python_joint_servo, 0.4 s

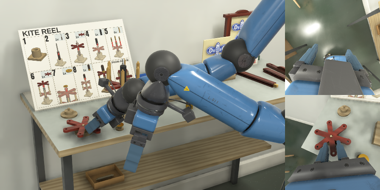R joints -12 28 52 -39 -50 -120, 712 -190 35, 61 -36 -71, -51 -86 0, 28. L joints -5 15 104 1 -104 -3, 561 171 154, 26 -4 -97, -14 -99 0, 94. Torso joints 687. Base. Camera 525 1033 675, 2 -92 -40, -100 -3 1
right.servo_j([-0.210, 0.482, 0.906, -0.673, -0.871, -2.091])
right.gripper.move(0.028)
left.servo_j([-0.084, 0.260, 1.813, 0.020, -1.809, -0.051])
left.gripper.move(0.094)
torso.move(0.687)
base.move(0.000, 0.000, 0.000)

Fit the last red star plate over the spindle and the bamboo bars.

right.servo_j([-0.205, 0.489, 0.887, -0.666, -0.855, -2.095])
